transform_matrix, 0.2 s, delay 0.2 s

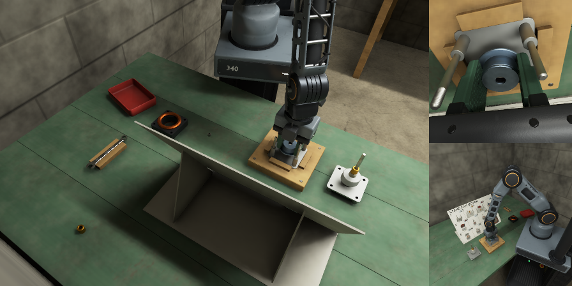R 400 135 861, 1 0 -100, 41 91 0, 37. Base. Camera 967 16 1465, -66 -10 -74, -16 99 1
matrix: -0.911 0.412 0.005 0.400 0.412 0.911 0.002 0.135 -0.004 0.004 -1.000 0.861; gripper: 0.037
base: 0.000 0.000 0.000

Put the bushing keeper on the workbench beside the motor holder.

matrix: -0.911 0.412 0.004 0.397 0.412 0.911 0.001 0.124 -0.003 0.003 -1.000 0.941; gripper: 0.027
